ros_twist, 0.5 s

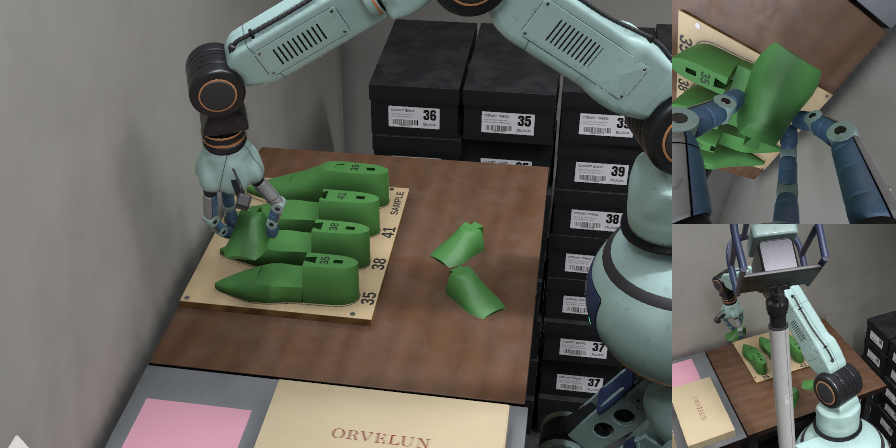R 567 136 968, 1 -14 -99, 100 -2 1, 36, tips 0 -49 147, 8 13 148, -9 12 148. Base. Camera 113 1403 1858, 20 -81 -56, -98 -21 -4

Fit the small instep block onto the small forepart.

twist: {linear: {x: -0.054, y: -0.068, z: 0.008}, angular: {x: -0.01, y: -0.01, z: -1.37}}
gripper: {position: 0.022}
thumb: {thumb_x: 0.000, thumb_y: 0.000, thumb_z: 0.000}
index: {index_x: 0.000, index_y: 0.000, index_z: 0.000}
middle: {middle_x: 0.000, middle_y: 0.000, middle_z: 0.000}
cmd_vel: {linear: {x: 0.000, y: 0.000}, angular: {z: 0.000}}
